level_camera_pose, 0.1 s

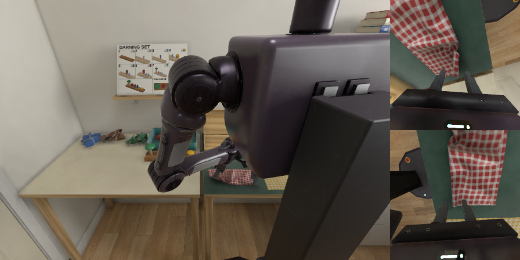R 281 649 662, 0 100 0, 2 0 100, 33. L 104 632 696, -29 94 18, -54 -1 -84, 46. Base. Camera 1482, -1 48 88, 100 2 0
R570662416500600500502500600033 L526658424471594518446499416046 B500500500

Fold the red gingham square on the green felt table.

R570665415500600500502500600033 L525661425471594518446499416046
